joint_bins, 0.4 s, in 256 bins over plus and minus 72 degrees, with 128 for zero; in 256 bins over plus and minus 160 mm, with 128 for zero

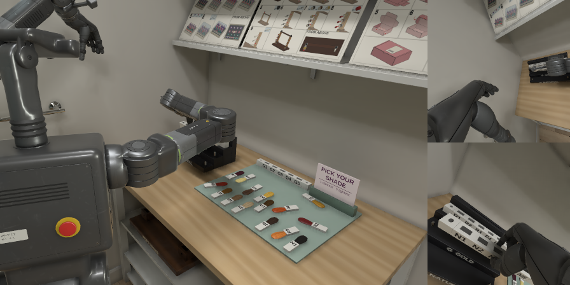R joints 103 62 -93 87 42 -96 91, 561 -529 165, 8 -22 -97, 33 -91 23, 11, tips 15 28 124, 15 64 125, 7 45 62, -10 43 56, -22 42 51. L joints 136 -9 -70 39 89 -90 25, 512 -122 508, 7 -4 -100, -86 50 -8, 96, tips 15 12 123, 21 -106 124, 4 -106 125, -13 -107 122, -28 -104 102. Torso joints 223. Base. Camera -660 -179 650, 87 -30 -39, -31 -95 3

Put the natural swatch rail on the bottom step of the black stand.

118 114 122 116 125 136 141 0 128 128 128 128 128 128 128 128 128 128 128 128 128 128 128 129 127 128 127 128 128 128 255 128 128 128 128 128 128 128 128 128 128 128 128 128 128 128 127 128 128 128
